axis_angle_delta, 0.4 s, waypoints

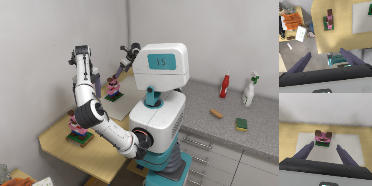R 496 -385 236, 51 -7 -86, -13 -99 0, 100. L 330 173 380, 0 0 -100, 0 -100 0, 128. Base. Camera -286 838 1004, 39 -74 -55, -89 -46 0

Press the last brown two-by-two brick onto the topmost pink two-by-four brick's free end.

right position: -2.0 0.7 0.3; rotation: 0.25 0.97 -0.05 0.6
left position: 0.1 0.0 -0.1
base: 0.0 0.0 0.0
